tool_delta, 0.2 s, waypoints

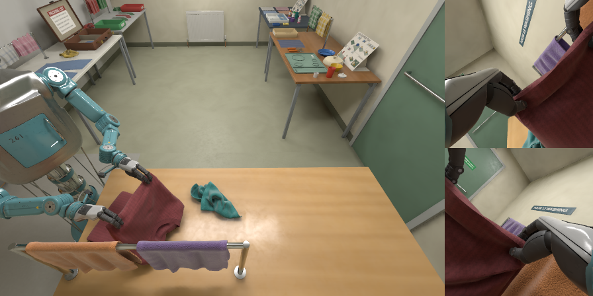R -389 727 316, 68 71 -20, 68 -71 -20, 4, tips 18 39 123, 21 58 125, 5 57 124. L -331 727 505, 64 71 -30, -64 71 30, 4, tips 14 -38 123, 20 -57 125, 4 -58 125. Base. Camera 1793, 0 72 70, 100 1 0

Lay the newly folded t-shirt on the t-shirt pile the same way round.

R499485497500500500496t499516494i499488495m499496498 L502516497500500500496t503483494i500513495m500506497
